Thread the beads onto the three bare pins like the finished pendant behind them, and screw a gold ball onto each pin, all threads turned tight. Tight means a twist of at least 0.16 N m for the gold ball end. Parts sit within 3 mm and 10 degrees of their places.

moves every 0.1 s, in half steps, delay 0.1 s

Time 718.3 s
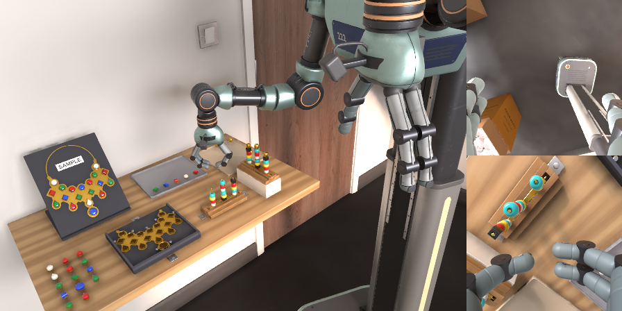C529 R474652512500600500400500508018t500481630i512516630m488517631e549602536 L542557356500600500471500596126t500575645i512426647m488426647e617509334

R508508615500462500500
R507516613500462500500
R509524612500462500500
R509530612500462500500
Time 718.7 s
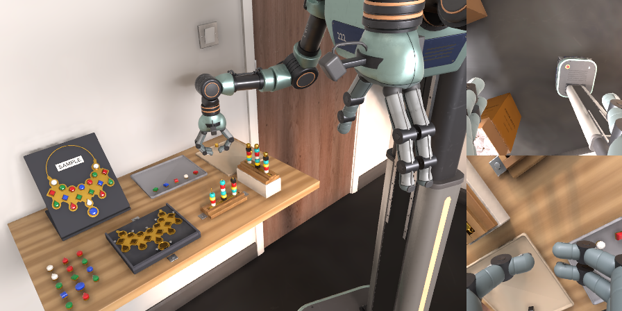C529 R475654539500600500403500477018t500481630i512516630m488517631e551591567 L542557356500600500471500596126t500575645i512426647m488426647e617510334

R509534609500462500500
R508540608500464500500
R509544607500462500500
R509544602500462500500
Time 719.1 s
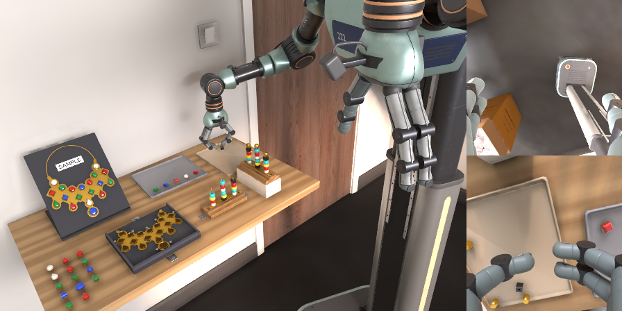C529 R476661559500600500411500454018t500481630i512516630m488517631e551583578 L542556356500600500471500596126t500575645i512426647m488426647e617509334

R509544599501464502500
R507542591501468502500
R506534574501472502500
R504520545500482500500
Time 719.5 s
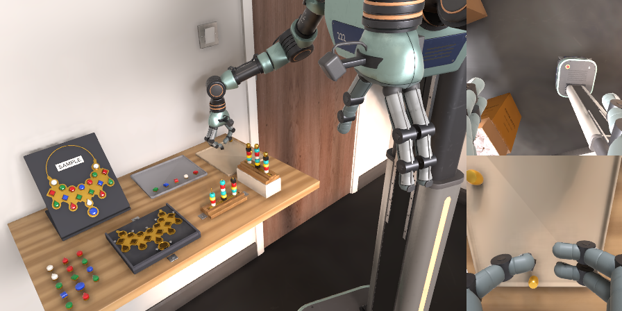C529 R478671580500600500426500433018t500481630i512516630m488517631e550579581 L542556356500600500471500596126t500575645i512426647m488426647e617509334

R505508519
hold
R503498500
hold
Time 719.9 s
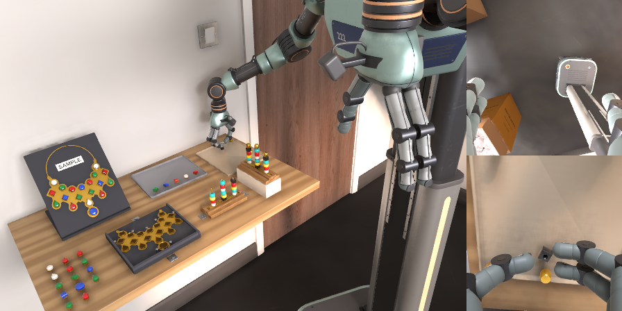C529 R478674586500600500431500427018t500481630i512516630m488517631e549579581 L542556356500600500471500596126t500575645i512426647m488426647e617509334

hold
R501506502500498500500
R501516502
R500520500
